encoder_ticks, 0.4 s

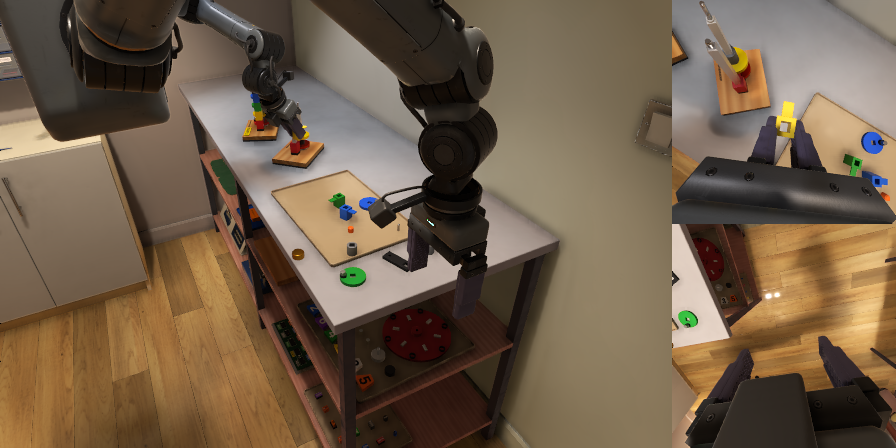R joints -14 124 -18 115 -46 17 120, 346 -524 259, 0 0 -100, 0 -100 0, 94. L joints 75 53 -101 122 -75 -51 1, 446 282 155, 48 21 -85, 40 -92 0, 23. Torso joints 729. Base. Camera 26 -896 686, 34 75 -57, 90 -43 -3
1886,3459,1847,3352,1522,2243,3418,94,2898,2651,904,3433,1191,1464,2060,23,729,0,0,2048

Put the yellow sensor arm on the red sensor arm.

1886,3459,1847,3352,1522,2243,3418,94,3066,2727,804,3400,1187,1582,2117,0,728,0,0,2048
